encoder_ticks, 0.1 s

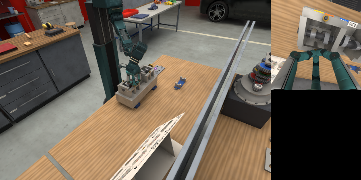R joints 35 57 66 -39 -104 -124, 503 -384 187, 0 0 -100, 30 95 0, 0, tips 0 -8 149, 7 4 151, -7 4 151. Torso joints 650. Base. Camera 979 -1013 799, -46 61 -65, 83 56 -6
2451,2694,2794,1603,867,638,0,0,-8,149,7,4,151,-7,4,151,650,0,0,2048

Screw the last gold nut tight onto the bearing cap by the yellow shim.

2451,2694,2783,1600,867,646,0,0,-3,145,-4,-2,141,5,-2,141,650,0,0,2048
